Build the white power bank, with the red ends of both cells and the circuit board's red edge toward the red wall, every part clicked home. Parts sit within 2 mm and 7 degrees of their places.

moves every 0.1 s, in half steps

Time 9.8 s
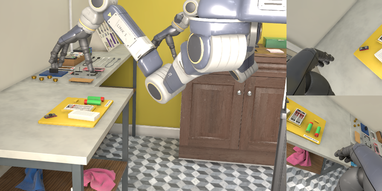C516 R521571632500600500407500538096t515488623i521606624m504606625r487607622l472604602e597574607 L446563547500600500592500462096t515512623i521394624m504394625r487393622l472396602e517568513

R500498497 L500498497
B503498501
B512494503
B523489506
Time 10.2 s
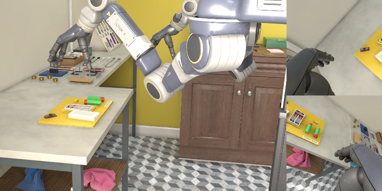C516 R518570634500600500407500537096t515488623i521606624m504606625r487607622l472604602e595574609 L444562548500600500593500462096t515512623i521394624m504394625r487393622l472396602e515567514

L495504504 B534483509
B543479511
B548476512
B551475513
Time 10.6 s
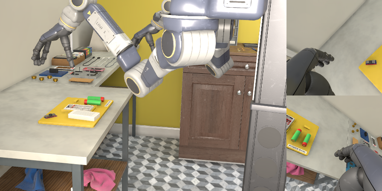C516 R498572649500600500406500534096t515488623i521606624m504606625r487607622l472604602e578574624 L426564561500600500594499465096t515512623i521394624m504394625r487393622l472396602e501567527

R504496495 B551475513
B549477512
B544479511
B536482510
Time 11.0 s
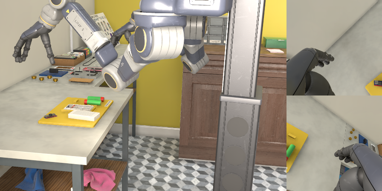C516 R476571663501600500405500531096t515488623i521606624m504606625r487607622l472604602e557574642 L408564573501600500595499469096t515512623i521394624m504394625r487393622l472396602e484567542

B526487507
B516492504
hold
hold
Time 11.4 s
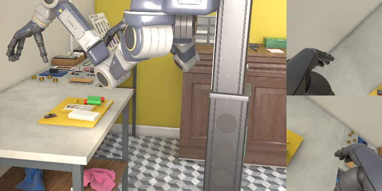C516 R471571667500600500404500530096t515488623i521606624m504606625r487607622l472604602e549574648 L403563576500600500595499470096t515512623i521394624m504394625r487393622l472396602e477568548

hold
hold
hold
hold
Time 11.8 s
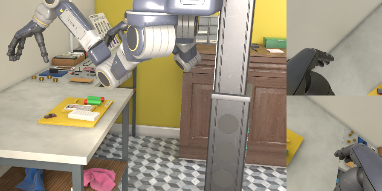C516 R471571667500600500404500530096t515488623i521606624m504606625r487607622l472604602e549574648 L403563575500600500595500470096t515512623i521394624m504394625r487393622l472396602e477567547

hold
hold
hold
hold
